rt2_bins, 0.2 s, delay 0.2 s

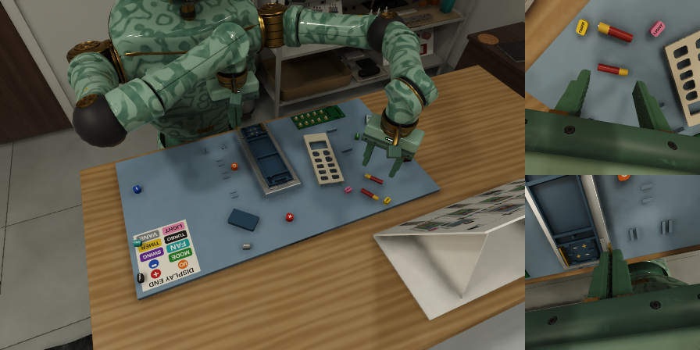R 381 30 890, 0 0 -100, -6 -100 0, 3. L 639 286 867, 0 0 -100, -84 -55 0, 54. Base. Camera 989 -180 1468, -57 27 -78, 42 91 0

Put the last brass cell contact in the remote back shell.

0 128 130 120 128 128 128 254 128 128 128 128 128 128 131 128 128 128
